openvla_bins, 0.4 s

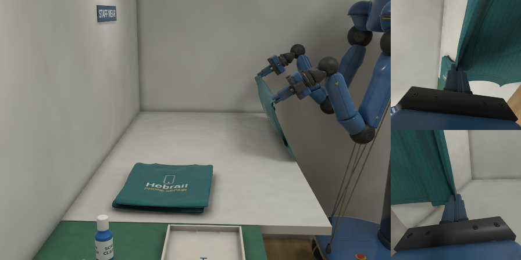R 338 -287 2191, -83 52 20, -56 -81 -20, 4. L 305 -117 1591, -83 52 19, 56 81 20, 4. Base. Camera 559, 0 -96 -27

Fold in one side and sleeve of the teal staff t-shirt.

128 128 128 128 128 128 15 128 128 128 128 128 128 0 186 130 126
